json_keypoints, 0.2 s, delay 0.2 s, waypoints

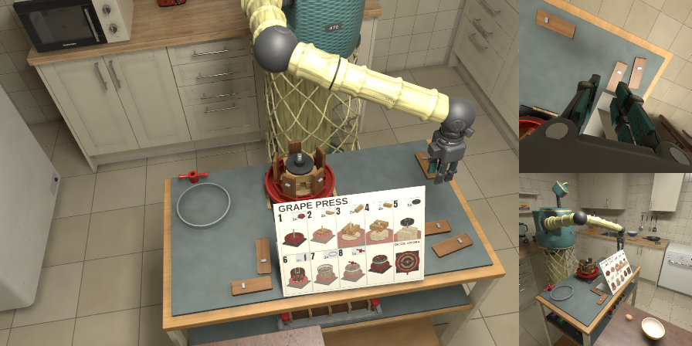R 811 110 1103, -1 7 -100, 100 -2 -1, 29. Base. Camera 1508 -527 2110, -64 10 -76, 24 97 -8
{"arm": {"points": [811.7, 102.2, 1222.3, 786.4, 110.7, 1102.8, 835.5, 109.9, 1102.4]}, "base": [0.0, 0.0, 0.000]}

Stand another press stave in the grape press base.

{"arm": {"points": [849.7, 192.4, 1102.6, 823.8, 150.0, 990.7, 872.8, 147.4, 991.1]}}
